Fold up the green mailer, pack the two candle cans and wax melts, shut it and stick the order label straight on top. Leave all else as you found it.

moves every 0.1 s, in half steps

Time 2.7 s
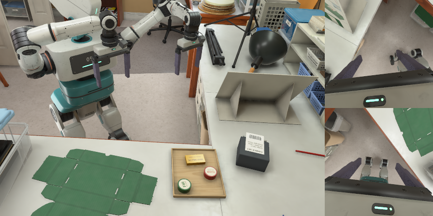C539 R448657493500600500421500439128e377603472 L535671546500600500420500439128e508613615

hold
R500496500 L500496500
R500484500e500484500 L500484500e500484500
R500470500e500468500 L500470500e500468500
R500458500e500458500 L500458500e500458500
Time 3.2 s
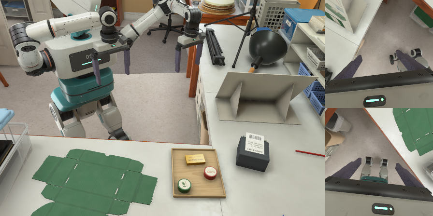C539 R448652493500600500421500439128e377599472 L535666546500600500420500439128e508609615

R500450500e501456502 L500448500e499454498
R500450500e501456502 L500448500e499454498
R500454500e501458502 L500454500e499456498
R500458500e501460502 L500460500e500460500
R500460500e500460500 L500462500e500462500
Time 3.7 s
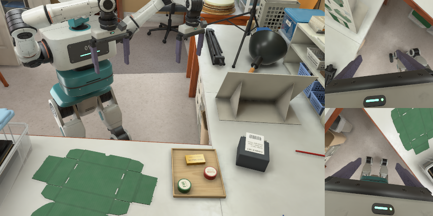C539 R448639493500600500421500439128e377587472 L535653546500600500420500439128e508597615

R500460500e500460500 L500462500e500460500
R500462500e500460500 L500462500e500460500
R500464500e500460500 L500462500e500460500
R500464500e499460498 L500462500e501462502
R500470500e498462496 L500470500e504464503
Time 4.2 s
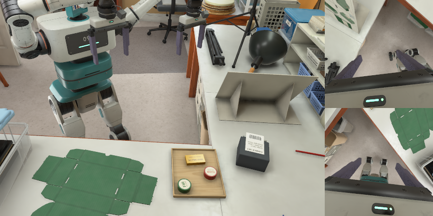C539 R448628493500600500421500439128e377576472 L535643546500600500420500439128e508586615

R500484500e500476496 L500484500e503476501
hold
hold
hold
L500498500
hold
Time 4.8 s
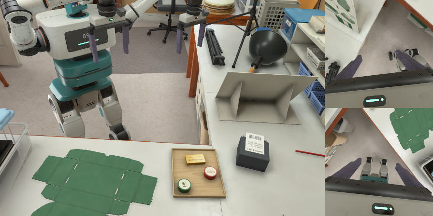C539 R448627493500600500421500439128e377573472 L535642546500600500420500439128e508584615

B500500504
B500500514
B500500527
L501500502 B500500540
R501500502 L502500504 B500500551
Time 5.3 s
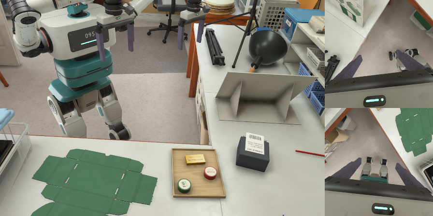C539 R454627497500600500425500433128e385573471 L536642557500600500425500434128e504584624

B500500561
R501498502 L499500503 B500500568
R501498502 B500500572
R500500502 B500500574
B500500573
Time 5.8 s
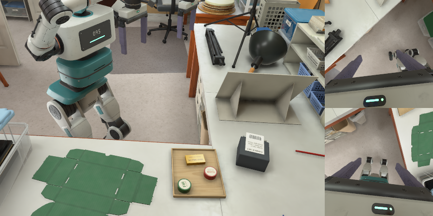C539 R471627518500600500447500415128e410573472 L533642599500600500447500415128e485584651

B500500569
B500500563
B500500555
B500500545
R500500498 B500500532
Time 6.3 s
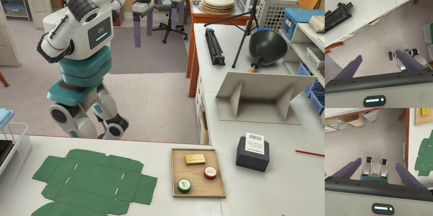C539 R480627536500600500467500406128e431573479 L523642628500600500466500406128e464584670

L500500498 B500500519
B502500507
R500500498 L502500496 B510500500
R500500498 L502500496 B523500499
B536500500
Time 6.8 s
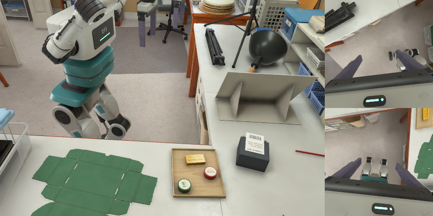C539 R486627535500600500469500405128e438573478 L528641628500600500468500405128e465584671

B548500500
B556500500
B560500500
B559500500
R500500500 B555500500
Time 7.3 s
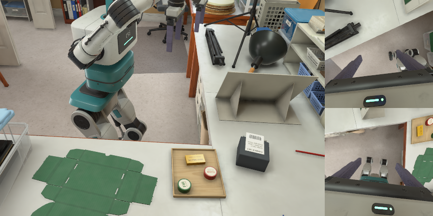C539 R516627525500600500468500405128e466573469 L558642618500600500468500405128e494584661

B548500500
B538500500
B526500500
B512500500
B501500497
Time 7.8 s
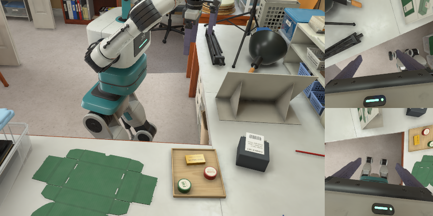C539 R531628520500600500468500405128e484573463 L573642613499600500468500405128e511583655

B497500491
B497500483
B498500475
B498500467
R498500498 B497500460
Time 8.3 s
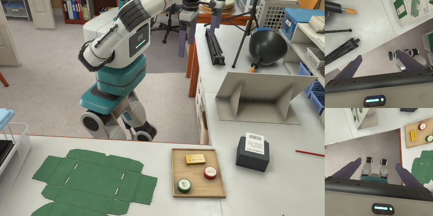C539 R526627513500600500460500408128e476573461 L576642601500600500460500408128e517584650

L500498498 B496500453
B495501447
B495501442
B494500436
L500500498 B493500431
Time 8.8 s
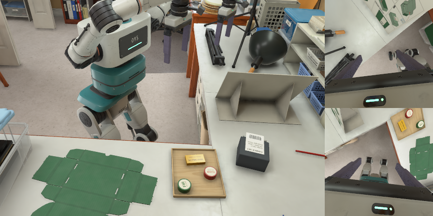C539 R513627497500600500441500419128e454573456 L581642572500600500441500420128e534583633

B493500427
L500500500 B493501424
R500500500 B492501422
B492501420
B492500418
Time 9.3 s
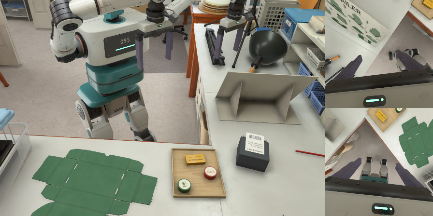C539 R490627480500600500420500440128e422573459 L578642532500600500420500441128e550583605

B492500418
B492501418
L500500500 B493501419
B493501421
B493500424
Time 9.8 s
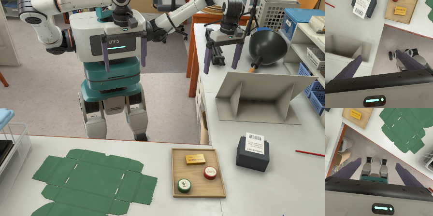C539 R462627471500600500405500468128e391573472 L562642493500600501405500468128e558583570

B493500427
B493500431
B493501436
B494501442
L502500501 B495500447
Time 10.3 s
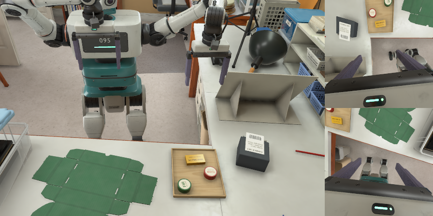C539 R439627470500600500400500492128e369573489 L541642467500600500400500492128e556583542

B496500453
B496500460
L502500501 B497500467
B498500474
R503500499 B498500482
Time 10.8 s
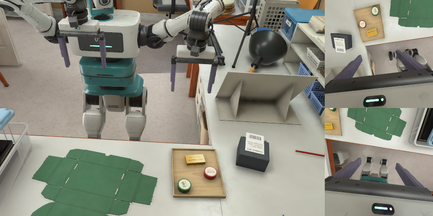C539 R427627471500600500400500505128e359573501 L527642455500600500400500506128e552583526

L502500501 B499500490
hold
hold
hold
hold
E499501
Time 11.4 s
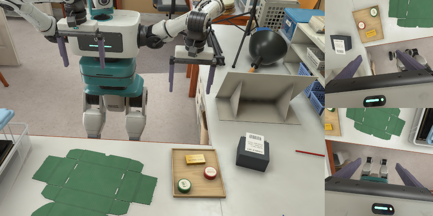C539 R426627472500600500400500506128e359573502 L526642455500600500400500507128e551583525

E490514
E470542
E446575
E427601
E421609
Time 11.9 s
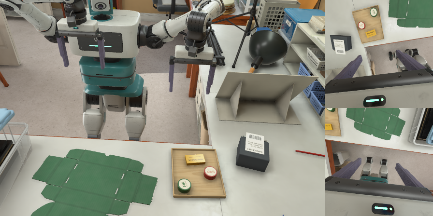C539 R426627472500600500400500506128e359573502 L526642455500600500400500507128e551583525

E430597
E452566
hold
hold
hold
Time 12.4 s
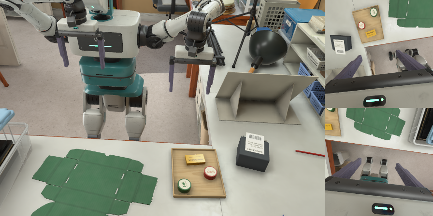C539 R426627472500600500400500506128e359573502 L526642455500600500400500507128e551583525

hold
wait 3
R502500500
R506502502502500496500
R514506503505502492500
R522510503509504487500
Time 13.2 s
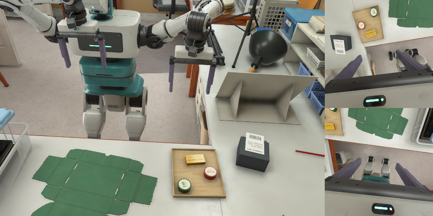C539 R428628472504600503400504508128e358574502 L526642455500600500400500507128e551583525

R532512504511504483500
R541512507515506479500
R549512509518510475500
R557512508522512471500
R563508506526514466500e490536475
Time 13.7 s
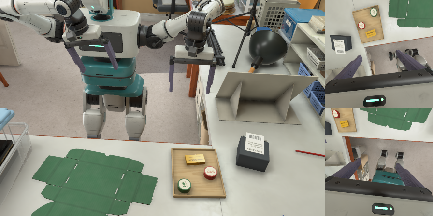C539 R441632474528594518405524518128e357581496 L526642455500600500400500507128e551583525

R568500504530518462500e488540475
R572492499533522460500e486550471
R574486493539526457500e486558469
R573478483543530455500
R568470470547534455500
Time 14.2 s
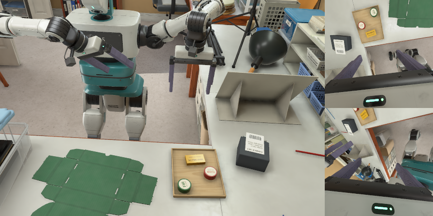C539 R461628472567565536428545552128e354595488 L526642455500600500400500507128e551584525

R561464452553538454500
R552462433559542454500
R538466409563548456500
R521476386569552457500e479588489
R501494364573554457500e478592497
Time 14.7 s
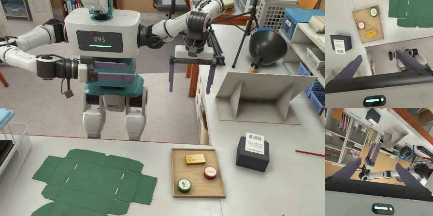C539 R471619448597511521477519596128e350618482 L526642455500600500400500507128e552583525

R480520345578556459500
R457552328584560463500
R432590324590562466500
R415628327596564468500e483598523
R418638349598560470500e491576523
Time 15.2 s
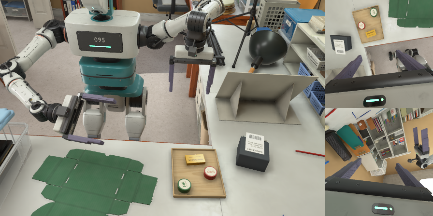C539 R455642402591487460524438575128e345645485 L526641455500600500400500507128e551584525

R447612393594550472500e501542512
R488570439587540476500e510504497
R522540474581530483500e517474487
R538530504577524487500e523458480
R540538527576522493500e521452483
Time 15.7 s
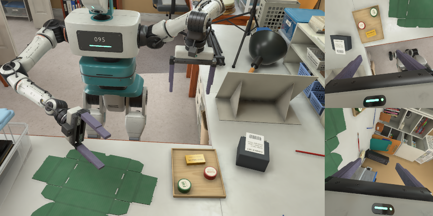C539 R456659391572517433522402499128e348645484 L526642455500600500400500507128e551583525

R535552548576522499500e525450482
R520570561576524505500e525448484
R498582560577532507500e527448486
R467590540577548507500e533456488
R440586508568564504500e536472492
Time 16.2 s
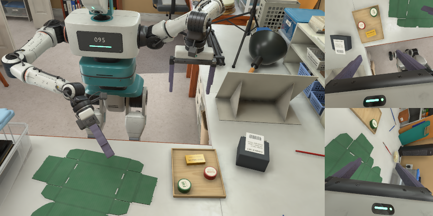C539 R455680404549565442509430429128e355633480 L526642455500600500400500507128e551584525

R425572481554574499500e540482491
R416560467542576495500e534488494
R413550464534578494500e534500496
R416540467528578494500e534500498
R418532477520574495500e532496496
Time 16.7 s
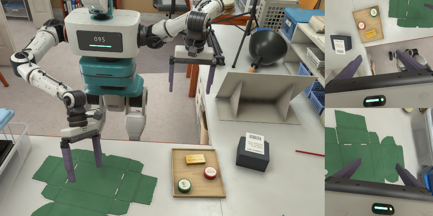C539 R432695396512584447448460425128e365631479 L526642455500600500400500507128e552583525

R421524483516572495500e528498498
R425518491512570495500e526498498
R432516496508566495500e526494498
R438510498506562498500
R442504502504558498500
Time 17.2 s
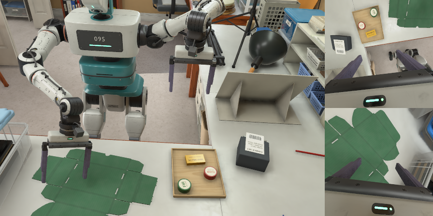C539 R413699394485588456411468468128e372630478 L526642455500600500400500507128e552583525

R448504505502552498500
R454500507500548500500
R460500509498542500500
R466498508498536500500e512492501
R468496506498532500500
